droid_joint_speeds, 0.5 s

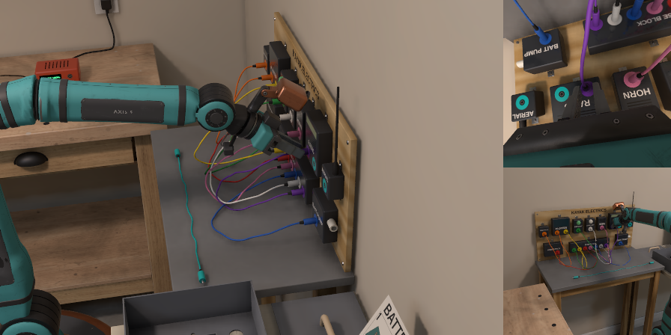R joints -9 -10 108 6 28 -7, 726 115 211, 79 17 -58, -21 98 0, 22. Camera 698 -1391 1088, -4 85 -52, 100 3 -3

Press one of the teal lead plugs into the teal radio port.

[-0.11, -0.21, 0.09, -0.97, 0.23, 1.20, 0.80]
